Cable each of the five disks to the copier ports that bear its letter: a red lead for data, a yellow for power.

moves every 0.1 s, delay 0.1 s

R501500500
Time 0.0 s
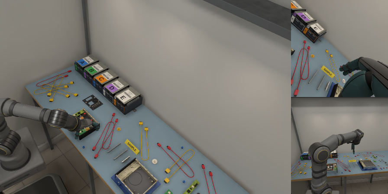C546 R455725406500600500580500560080t513490603i518589604m503590605e360690404

Rm500499500
Ri498500500m500484499
Ri496500500m500463488
Ri496500500m501453468
Ri497500500m502465463
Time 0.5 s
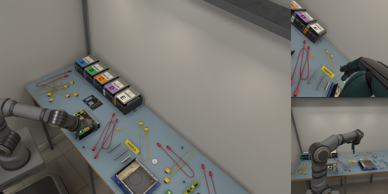C546 R455725406500600500580500560068t513490603i514589604m504552592e360690404

Rm501485473
hold
Rm500499494
hold
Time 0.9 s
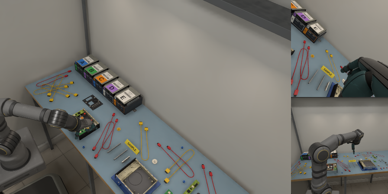C546 R455725406500600500580500560061t513490603i513589604m505537566e360690404

R500497500
R500490500e500491500
R500480500e500482500
R501471501e501474500
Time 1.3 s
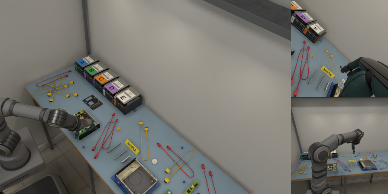C546 R455723406500600500580500560060t513489603i513589604m505536563e360690404

R501466501e501471500
R501467500e501470500
R501471500e500470500
R501479500e499472500
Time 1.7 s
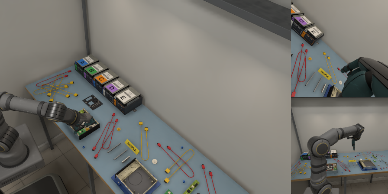C546 R455714406500600500580500560060t513489603i513589604m505536563e360682404

hold
hold
hold
hold
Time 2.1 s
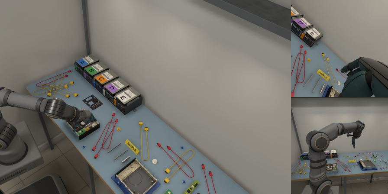C546 R455710406500600500580500560060t513489603i513589604m505536563e360675404

hold
B502497503
B509487510
B519474520
B528462529
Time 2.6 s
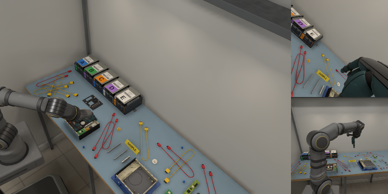C546 R457709407501600500579500561060t513489603i513589604m505536563e362675403

R505502499 B532456535
B532455535
B528461530
B520472522
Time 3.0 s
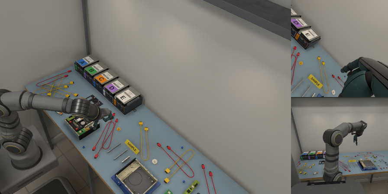C546 R477710411500600500573500568060t513489603i513589604m505536563e380675399

B510487511
hold
hold
hold
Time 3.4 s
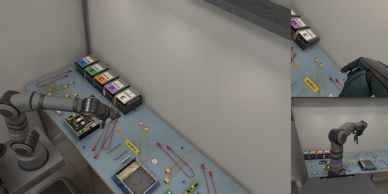C546 R482710413500600500571500570060t513489603i513589604m505536563e389675398

hold
hold
hold
R501503503501497500500t500502501i500498501
R503507505501493501500t500507501i500493501
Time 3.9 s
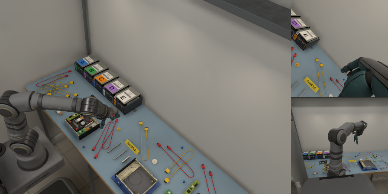C546 R482710413500600500571500570060t513489603i513589604m505536563e389675398

R506516511502486503500t500510498i500489496
R509524516503478504500t500512494i500488491
R512533523505470506500i500491488
R514539527506465507500i500491489
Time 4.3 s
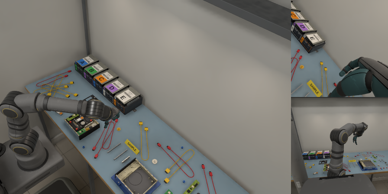C546 R484714416497600502560500580039t514504603i513574599m505536563e393675398

R513543530506461509500t496498492i500490494
R510545530505460509500i501490497
R506546529504459510500t499499488i501490499
R502546527503459510500t500506492i501495500
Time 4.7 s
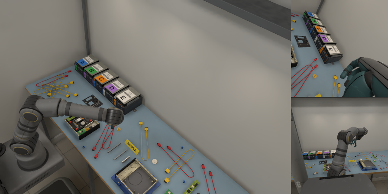C546 R487727425487599504524499597030t513507597i514562591m505536563e409680399

R497546526502459510500t501510495i501495500
R493546524500459510500t501511497i500496500
R487546522499459510500t501510499i500497500
R483546521498459510500t500506500i500497499m500500499
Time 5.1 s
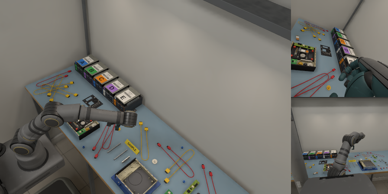C546 R486741432476597498482498598016t514517591i514556591m505536563e426690401

R478545519497459510500t501510497i503487494m500500498
R473545518496459510500t501500500i500499500m500501500
R468545516495459509500t501501501i499503502m500500501
R463546514494459508500t500499501
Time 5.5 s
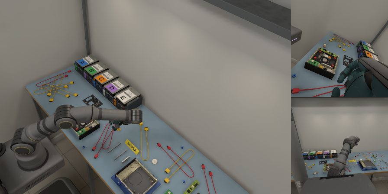C546 R479755438471594483443497582007t515524590i516550590m505537562e435700407

R461546511493461507500
R461547509493463506500
R464549505493468505500
R469551502494474504500
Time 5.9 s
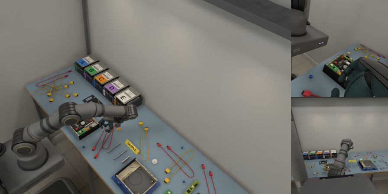C546 R468769441474590465415496553009t515524590i515554592m505536563e436704415

R475550499496480502500
R482545497497486501500
R488536496
R493526496
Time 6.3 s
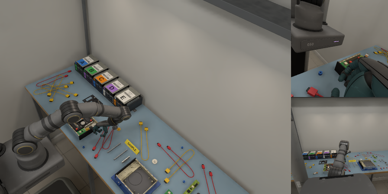C546 R461783440480588456406496534009t515524590i515554592m505536563e436707420

R497516497
hold
hold
hold
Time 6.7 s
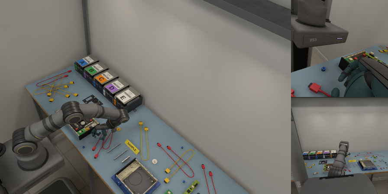C546 R459789439481587455405496532009t515524590i515554592m505536563e437709421

hold
R498503497
R496508494
R493517488500499500500
R491524484
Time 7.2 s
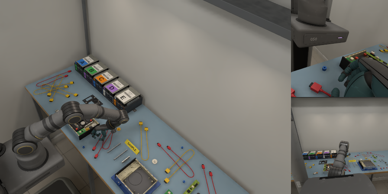C546 R459790438481587455405496532009t515524590i515554592m505536563e437709421

R492527484
R493525487
R496519492
R498513496
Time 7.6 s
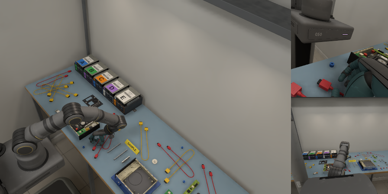C546 R456798434481587455405496531009t515524590i515554592m505536563e438710420

R500508499
hold
R500502500
hold
Rt499500501
hold
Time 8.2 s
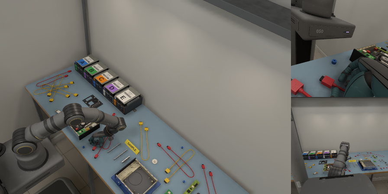C546 R456800434482587455405496531008t515524590i515554592m505536563e439711420

Rt499502501i500497500
Rt499504501i500495500
hold
Ri501495500
Rt499503500i501495500
Rt499503500i500495500
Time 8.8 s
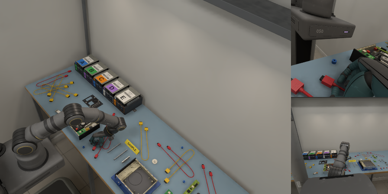C546 R456800434482588455405496531004t515526591i515550592m505536562e439711420

Rt499498500i500495500
Rt499498500i501495499
Ri501495498
Ri501495498
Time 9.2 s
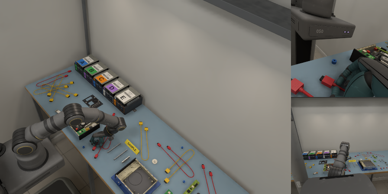C546 R456800434482587455405496531001t515526590i516543592m505536562e439711420

Rt499501500i500499499
Rt500505499i501497498m500501498
Rt500508498i501495497m500500497
Rt500509497i501494496
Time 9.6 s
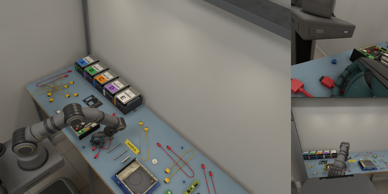C546 R456800434482587455405496531000t516526590i517540590m505536562e439711420

R499500500i501494496m500500497
R499498500t500509497i501493496
R499494500m500500497
R499488500
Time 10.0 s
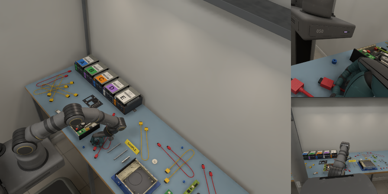C546 R456800433482587455405496531000t515528590i517540590m505537558e439711420

R500482500t500508497m500500497
R500481500t500505498i501495497
R500484500i501496497m500500498
R500489500t500505498m500501499
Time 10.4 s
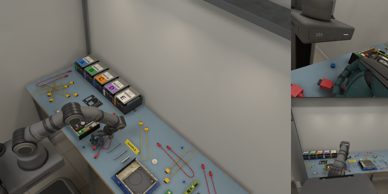C546 R456796434481587455405496531000t515528591i516540591m505537555e438709419

hold
hold
hold
hold
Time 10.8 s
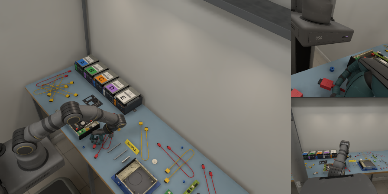C546 R456794434481587455405496531000t515528591i516540591m505537554e437707419

Rm500500501
Re504502492
Re509505482
Re513507472
Re515510467
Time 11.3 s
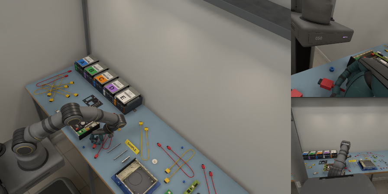C546 R456794434481587455405496531000t515528591i516540591m505537555e437707417

Re516514465
R501499500500500500500e515517464
Re514521464
Re513524465
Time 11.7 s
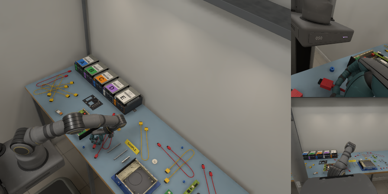C546 R456794434481587455405496531000t515528591i516540591m505537555e442711407

Re512528466
R501498501500501500500e510525475
R501495502498502500500e506517485
R502488506493507500500
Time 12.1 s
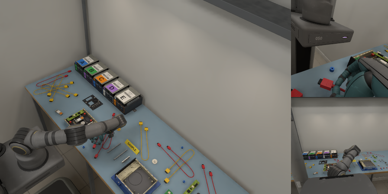C546 R456793434481587455405496531000t515528591i516540591m505537555e446718397

R502480511487513500500
R501472516482520502500
R501467520480526504500
R499466522481531507500
